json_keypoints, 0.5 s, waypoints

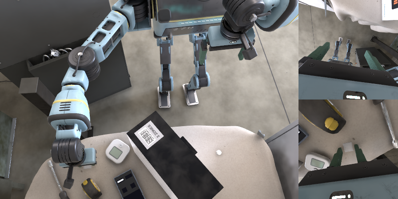R 648 -491 21, 0 -2 -100, 1 -100 2, 38. L 432 -6 293, 0 0 -100, 0 -100 0, 110. Camera 828 -241 919, -41 1 -91, 10 99 -4
{"right": {"points": [648.2, -489.3, 141.4, 647.8, -462.2, 21.0, 648.4, -520.0, 21.9]}, "left": {"points": [432.2, -6.1, 412.9, 432.4, -71.2, 292.9, 432.3, 58.8, 292.8]}}

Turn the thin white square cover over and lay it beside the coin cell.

{"right": {"points": [648.1, -489.3, 134.3, 647.9, -462.3, 13.9, 648.5, -520.1, 14.8]}, "left": {"points": [432.1, -5.9, 413.0, 432.3, -71.1, 293.1, 432.1, 58.9, 292.9]}}
